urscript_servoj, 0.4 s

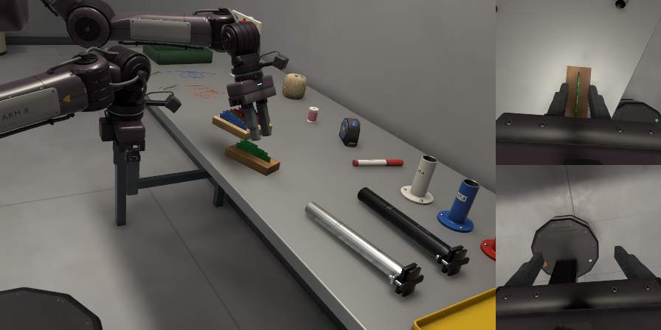R joints -27 11 -22 129 -2 -100 27, 281 -125 32, 0 0 -100, 0 -100 0, 110. L joints 38 -11 -18 58 -60 -67 18, 587 -94 81, 19 -38 -91, -90 -44 0, 30. Torso joints 770. Camera 113 -903 488, 43 77 -46, 90 -42 13
servoj([-0.4632, 0.1974, -0.3871, 2.2476, -0.0383, -1.7453, 0.4700]) # right
rq_move(0) # right
servoj([0.6669, -0.1910, -0.3133, 1.0143, -1.0416, -1.1750, 0.3228]) # left
rq_move(185) # left
set_torso([0.770])

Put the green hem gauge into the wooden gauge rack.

servoj([-0.4631, 0.1975, -0.3872, 2.2442, -0.0384, -1.7431, 0.4701]) # right
servoj([0.6599, -0.1797, -0.3308, 1.0082, -1.0198, -1.1538, 0.3087]) # left
